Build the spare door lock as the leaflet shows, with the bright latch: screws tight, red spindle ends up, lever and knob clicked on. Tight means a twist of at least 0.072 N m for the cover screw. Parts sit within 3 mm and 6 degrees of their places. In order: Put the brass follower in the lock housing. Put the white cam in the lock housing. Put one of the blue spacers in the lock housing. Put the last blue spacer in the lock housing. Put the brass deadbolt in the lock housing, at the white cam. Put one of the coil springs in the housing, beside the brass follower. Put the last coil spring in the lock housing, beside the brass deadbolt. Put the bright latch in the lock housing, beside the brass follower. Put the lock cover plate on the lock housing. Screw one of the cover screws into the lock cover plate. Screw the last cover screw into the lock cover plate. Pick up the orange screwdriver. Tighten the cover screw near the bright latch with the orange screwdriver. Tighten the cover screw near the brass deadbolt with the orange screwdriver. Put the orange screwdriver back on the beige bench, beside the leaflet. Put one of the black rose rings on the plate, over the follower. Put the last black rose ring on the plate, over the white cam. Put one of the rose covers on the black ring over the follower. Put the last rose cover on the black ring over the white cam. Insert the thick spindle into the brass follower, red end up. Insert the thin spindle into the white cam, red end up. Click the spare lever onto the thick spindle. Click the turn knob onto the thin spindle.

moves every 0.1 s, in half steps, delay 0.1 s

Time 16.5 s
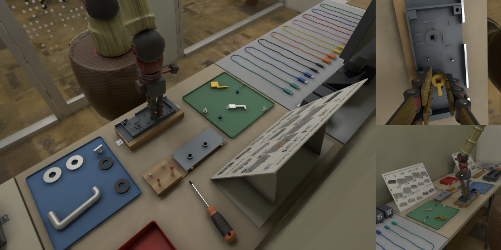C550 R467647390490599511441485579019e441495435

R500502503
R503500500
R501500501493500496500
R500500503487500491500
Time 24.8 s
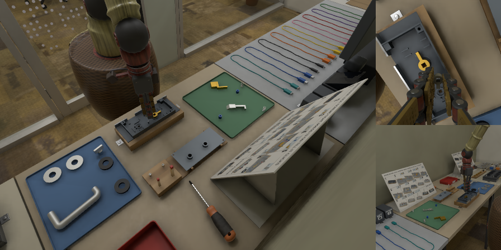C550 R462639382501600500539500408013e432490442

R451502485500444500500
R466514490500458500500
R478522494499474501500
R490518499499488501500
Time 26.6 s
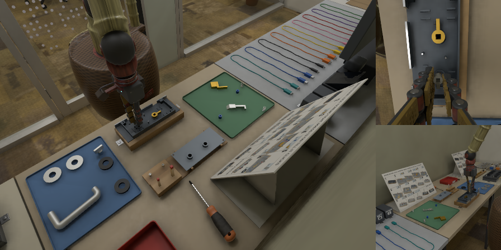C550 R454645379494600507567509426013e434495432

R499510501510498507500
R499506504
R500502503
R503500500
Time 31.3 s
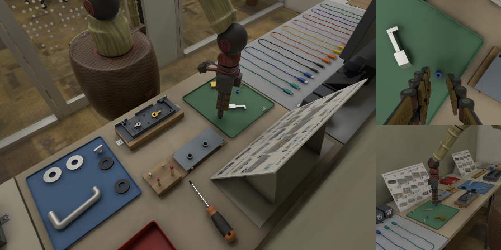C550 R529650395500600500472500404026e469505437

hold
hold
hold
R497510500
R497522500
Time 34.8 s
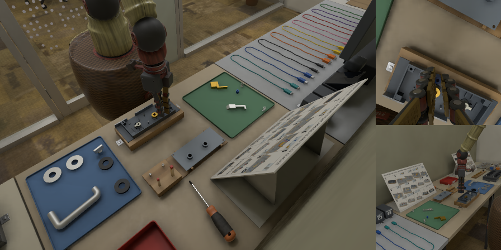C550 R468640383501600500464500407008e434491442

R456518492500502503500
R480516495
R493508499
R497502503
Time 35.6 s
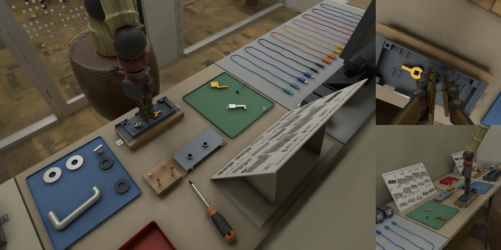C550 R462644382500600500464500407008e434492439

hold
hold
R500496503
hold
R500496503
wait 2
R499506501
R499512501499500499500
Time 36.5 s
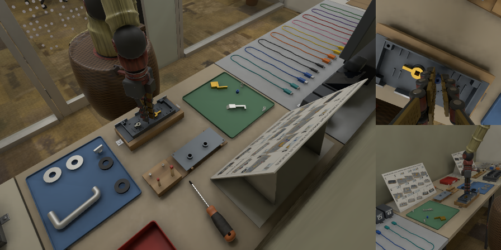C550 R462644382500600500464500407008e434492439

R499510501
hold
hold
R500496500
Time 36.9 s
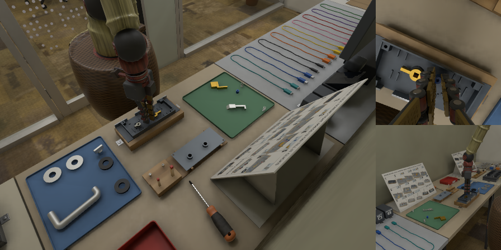C550 R462646382500600499464500407008e434493438

R501498501
hold
hold
R499496504
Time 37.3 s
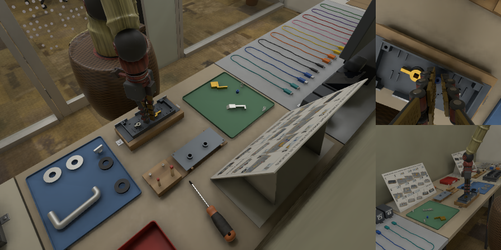C550 R462646382500600499464500407008e434493438

hold
R497498503
R496498502
R497498500
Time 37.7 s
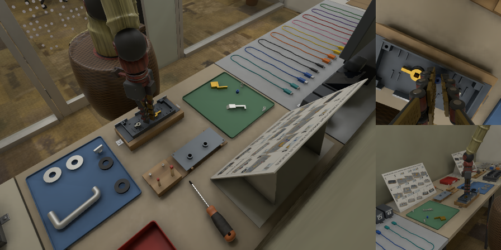C550 R462646382501600499464500407008e434493438

R499502501
R499508501
R499512501
R500510503
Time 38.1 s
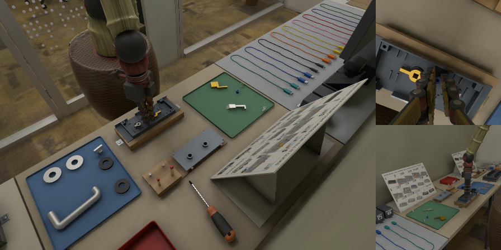C550 R462648382501600499464500407008e435494437

R500506503
R499500501
hold
hold
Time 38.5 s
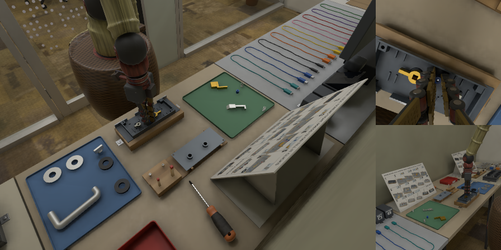C550 R462649382501600499464500407008e435494436

R499500501500500500510
R499500501500500500506
hold
hold
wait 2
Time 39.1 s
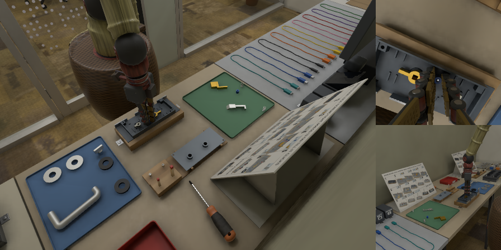C550 R462649382500600500464500407015e435494436

hold
hold
hold
hold
R500468503
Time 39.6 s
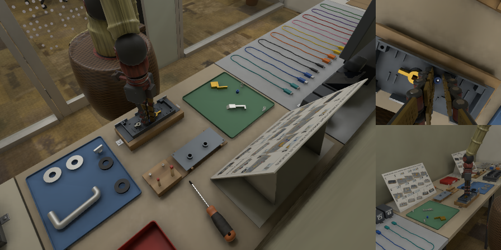C550 R462649382500600500464500407014e435494436

R510442507500502500512
R548446528500510500500
R590472553500518500500
R615492564501522501500
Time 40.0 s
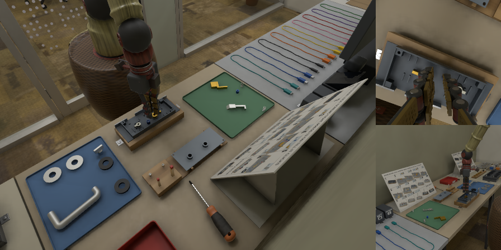C550 R472640388500600499457499410014e436490444

R619500566500522500500
R616504566501522499500
R616504566503524497500
R616504566503524497500
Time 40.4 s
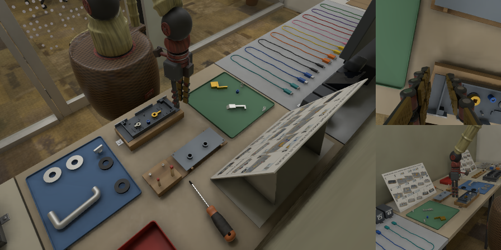C550 R500641403499600499441499419026e447492447

R618504564501524496500
R616506566501524496500
R616506566503522497500
R616504566503522497500
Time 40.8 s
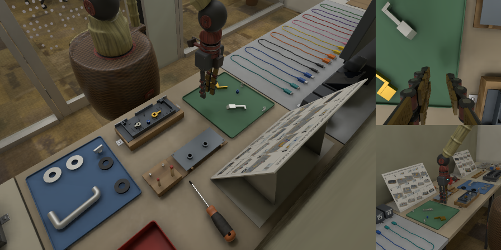C550 R522643415499600499430499429026e460496450

R615506561503524497500
R606510559500522497500
R593518553500518497500
R565526538503514497500
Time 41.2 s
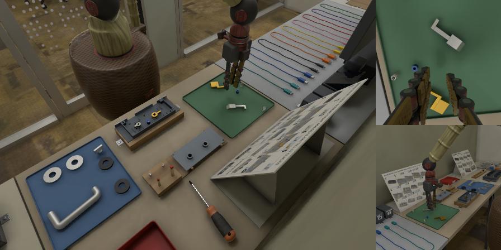C550 R544645427499600499420499440026e474502454

R538530521503508497500
R515518508
hold
hold
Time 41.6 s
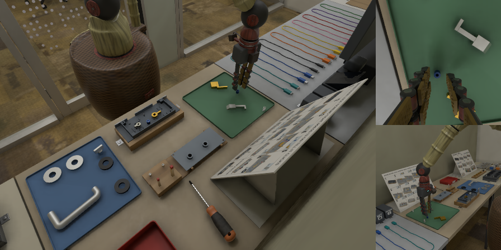C550 R550650430500600500418500443026e479506454

R497498500
hold
hold
hold
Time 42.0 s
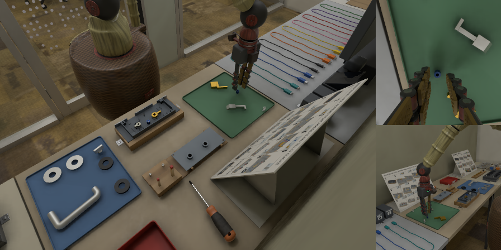C550 R550650430500600500418500443026e479506454

R497498497
hold
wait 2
R499508501
R499520501
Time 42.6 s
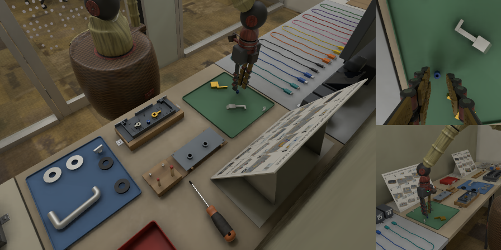C550 R550650430500600500418500443026e479506453

R499526501
R497520500
R497510500
hold
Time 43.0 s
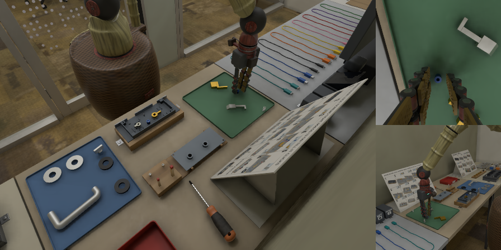C550 R550656430500600500418500443026e482509453

R497496500
R497498500500500500474
R497498500
hold
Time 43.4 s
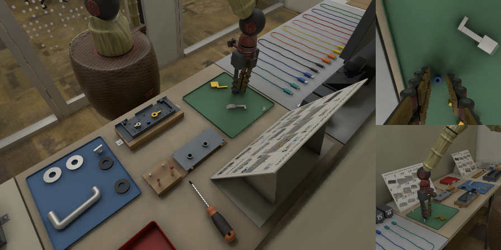C550 R550656430500600500418500443026e482509453

hold
hold
hold
hold
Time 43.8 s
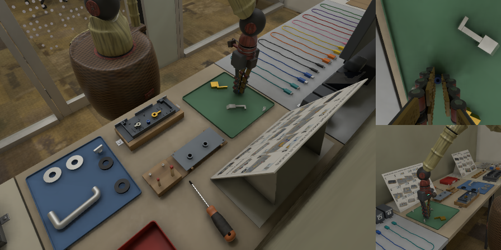C550 R550656430500600500418500443009e482509453

hold
hold
hold
hold
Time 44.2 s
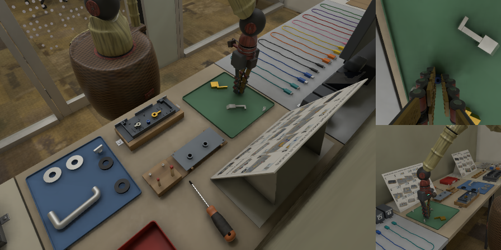C550 R550656430500600500418500443008e482509453

hold
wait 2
R497494500
hold
hold
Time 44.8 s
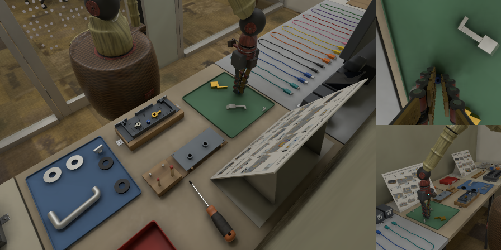C550 R550656430500600500418500443008e482509453

hold
R493470499
R481444494500502500500
R442440477499506499500
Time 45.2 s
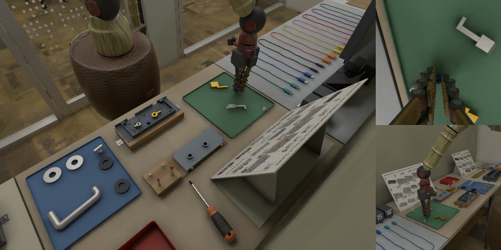C550 R549650430500600500417500444008e478506454

R399460459500512500500
R379474449501514501500
R376482449501514501500
R377486450500512503500
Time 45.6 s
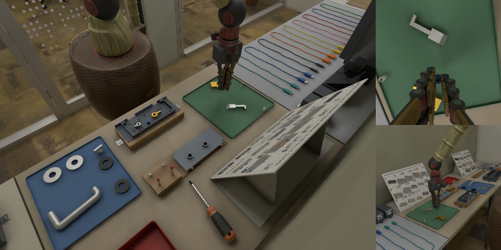C550 R526644420502600500413502451008e462497452

R376488449499512501500
R375488450497514503500
R373486449499514504500
R376486449500512503500
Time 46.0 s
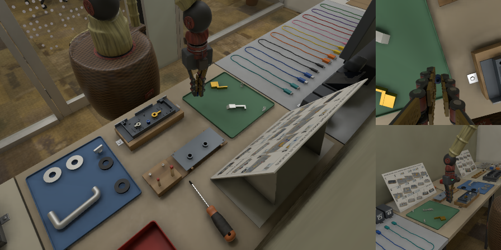C550 R500642410501600500408501460008e447492451

R375486448500512503500
R375486448499514504500
R376488449499514504500
R383492453497512503500
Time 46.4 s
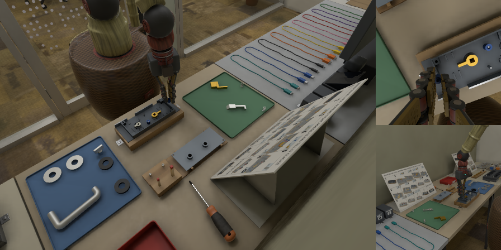C550 R474639398502600501405502469008e434489451

R396500459497510503500
R425510469499508504500
R454522482499506504500
R478520491
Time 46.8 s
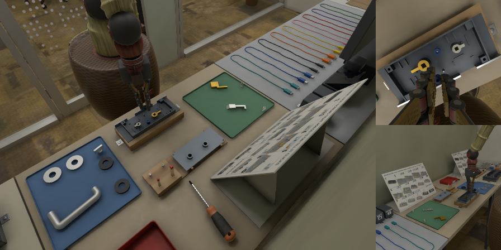C550 R457642392501600500403501475008e429489448

R491510498
hold
hold
hold
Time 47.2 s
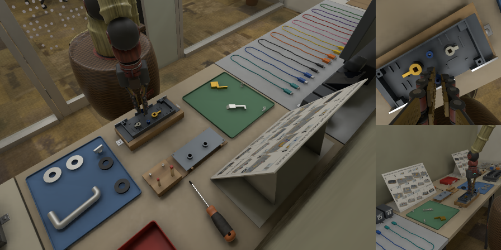C550 R456643391500600500403500475008e430490447

hold
R500498500
hold
R500498503
R500498503
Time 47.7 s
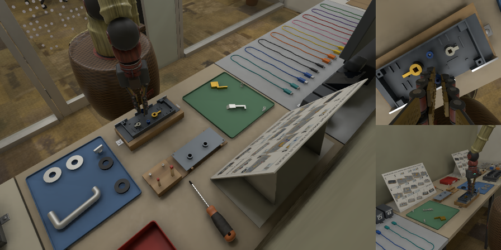C550 R457643391500600500403500475008e430490447

hold
hold
R500506503
R500514503
R499512501
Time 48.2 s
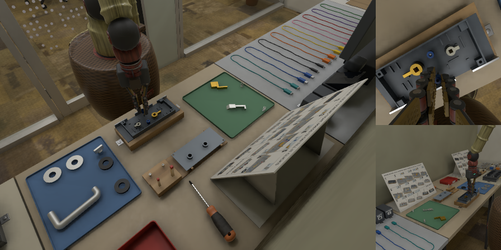C550 R457645391500600500403500475008e431490445

R497502500
R499496499
R500496500
R501498501
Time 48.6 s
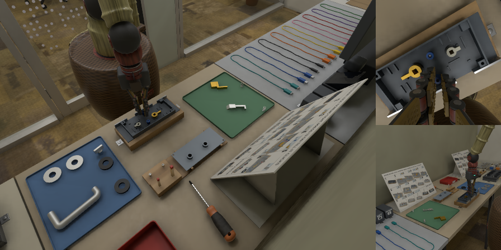C550 R457646391500600500403500475008e431491445

R502498504
hold
R499498504
R497498503
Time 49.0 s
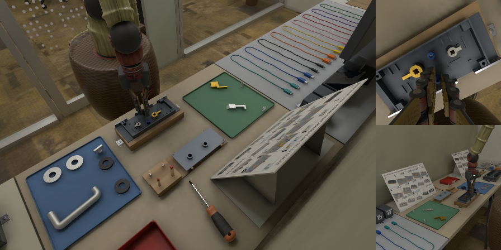C550 R457646391500600499403500475008e431491445

R496498502
R496498502
R497498500
R499502501
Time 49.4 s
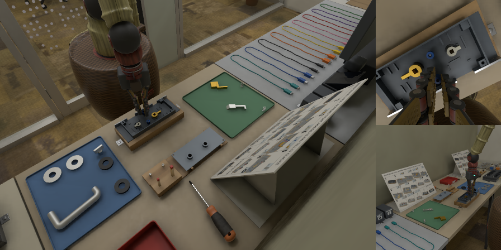C550 R457646391500600500403500475008e431491445

R501508501
R500512503
R499510501
R499506501
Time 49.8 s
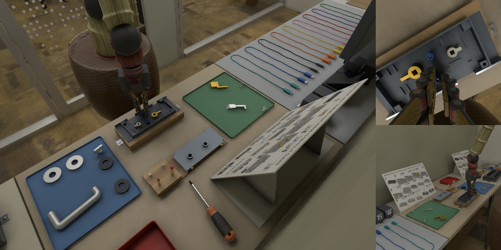C550 R457649391500600500403500475008e432492443

hold
hold
R499500501500500500510
R499500501500500500505
hold
